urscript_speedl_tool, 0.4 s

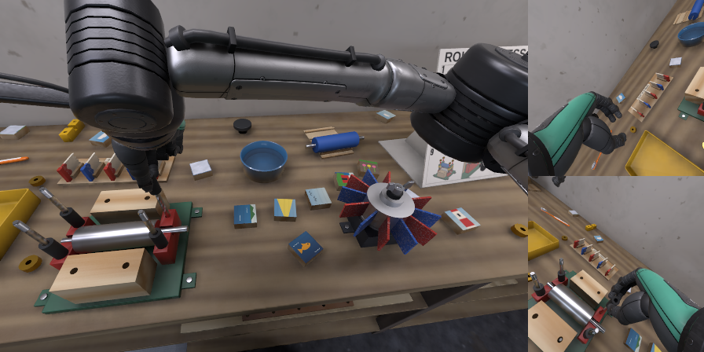R -167 233 222, -18 98 -4, -33 -2 94, 9, tips 16 35 124, 24 57 125, 7 61 125, -10 43 56, -22 42 51. L -495 150 278, 0 100 -1, -32 -1 -95, 28, tips 15 -26 124, 24 -68 125, 6 -69 126, -10 -40 66, -21 -39 60. Base. Head -7 36. Camera 393, 2 71 70, 100 -2 0

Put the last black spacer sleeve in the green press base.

speedl(in_tool([-0.016, -0.001, 0.086, 0.00, 0.00, 0.00]), a=5) # right
rq_move(255) # right
set_thumb([0.001, 0.015, -0.007]) # right
set_index([-0.003, -0.010, -0.003]) # right
set_middle([-0.001, -0.009, -0.005]) # right
set_ring([0.000, 0.000, 0.000]) # right
set_little([0.000, 0.000, 0.000]) # right
speedl(in_tool([0.000, 0.000, 0.000, 0.00, 0.00, 0.00]), a=5) # left
rq_move(179) # left
set_thumb([0.000, 0.000, 0.000]) # left
set_index([0.000, 0.000, 0.000]) # left
set_middle([0.000, 0.000, 0.000]) # left
set_ring([0.000, 0.000, 0.000]) # left
set_little([0.000, 0.000, 0.000]) # left
set_base([0.000, 0.000, 0.000])
set_head([0.00, 0.00])
